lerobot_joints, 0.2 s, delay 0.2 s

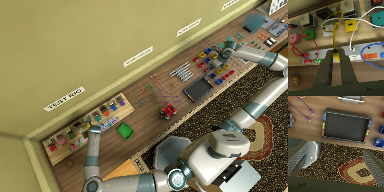R joints -5 124 15 113 125 -85 27, 438 -459 403, 0 0 -100, 0 -100 0, 128. L joints 104 64 -119 95 64 -65 38, 678 568 146, 38 32 -87, 3 -94 -34, 16. Torso joints 694. Base. Camera 245 324 1353, 32 -24 -92, -59 -81 0
{"right_j1.pos": -5.1, "right_j2.pos": 123.9, "right_j3.pos": 15.3, "right_j4.pos": 112.8, "right_j5.pos": 124.6, "right_j6.pos": -84.7, "right_j7.pos": 27.2, "right_grip.pos": 100, "left_j1.pos": 103.7, "left_j2.pos": 64.3, "left_j3.pos": -118.9, "left_j4.pos": 95.4, "left_j5.pos": 63.5, "left_j6.pos": -65.0, "left_j7.pos": 38.3, "left_grip.pos": 12, "t1.pos": 694.2, "forward.pos": 0.0, "left.pos": 0.0, "turn_left.pos": 0.0}

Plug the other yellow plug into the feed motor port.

{"right_j1.pos": -5.2, "right_j2.pos": 124.1, "right_j3.pos": 15.5, "right_j4.pos": 112.5, "right_j5.pos": 124.7, "right_j6.pos": -84.8, "right_j7.pos": 27.1, "right_grip.pos": 100, "left_j1.pos": 88.6, "left_j2.pos": 70.9, "left_j3.pos": -114.3, "left_j4.pos": 95.2, "left_j5.pos": 29.1, "left_j6.pos": -30.0, "left_j7.pos": 70.3, "left_grip.pos": 0, "t1.pos": 692.3, "forward.pos": 0.0, "left.pos": -0.1, "turn_left.pos": 0.0}
